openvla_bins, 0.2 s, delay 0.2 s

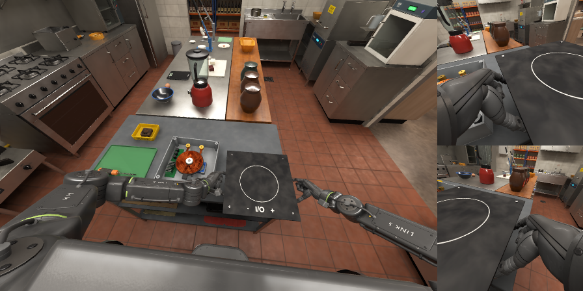R 325 199 640, -56 45 70, 9 -80 59, 60, tips 11 -10 102, 12 89 103, 5 36 62, -8 34 56, -17 33 50. L 28 174 660, 56 54 63, -10 80 -59, 60, tips 12 9 102, 12 -90 103, 5 -36 62, -8 -34 56, -18 -33 50. Base. Head 6 52. Camera 723, 0 -62 -78

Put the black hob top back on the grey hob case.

107 121 134 128 128 128 178 128 128 128 128 126 129 128 128 128 128 128 128 128 128 128 107 120 134 127 129 129 179 128 128 128 128 131 129 128 128 128 128 128 128 128 128 128 128 128 128 128 128
